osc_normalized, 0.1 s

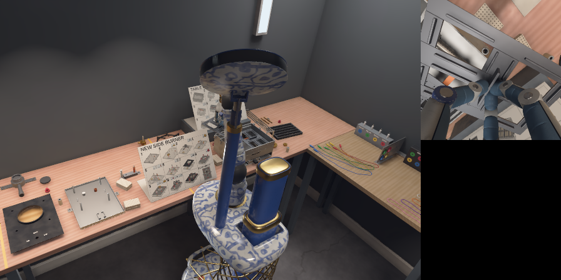R 448 -194 216, 0 0 -100, 96 27 0, 1, tips 0 -12 146, 5 3 146, -6 4 145. Base. Camera -814 814 1202, 66 -49 -57, -55 -83 8

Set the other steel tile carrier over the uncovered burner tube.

[-0.084, -0.087, -0.065, 0.001, -0.003, -0.085, 1.00, 0.000, 0.000, 0.000, 0.000, 0.000, 0.000, 0.000, 0.000, 0.000, 0.000, 0.000, 0.000]
